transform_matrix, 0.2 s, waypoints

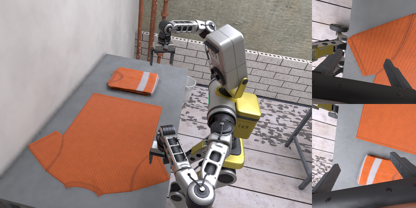R 397 -235 1150, 0 0 -100, 87 49 0, 110. L 271 265 903, 0 0 -100, 100 0 0, 91. Base. Camera 252 906 1778, 10 -77 -63, -97 -21 10
right matrix: -0.493 0.870 0.005 0.397 0.870 0.493 -0.003 -0.235 -0.005 0.003 -1.000 1.150; gripper: 0.110
left matrix: -0.004 1.000 -0.004 0.271 1.000 0.004 0.004 0.265 0.004 -0.004 -1.000 0.903; gripper: 0.091
base: 0.000 0.000 0.000

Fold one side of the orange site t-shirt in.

right matrix: -0.423 0.906 -0.001 0.394 0.906 0.423 0.003 -0.236 0.003 0.000 -1.000 1.103; gripper: 0.084
left matrix: -0.005 1.000 -0.003 0.268 1.000 0.005 0.003 0.265 0.003 -0.003 -1.000 0.894; gripper: 0.084
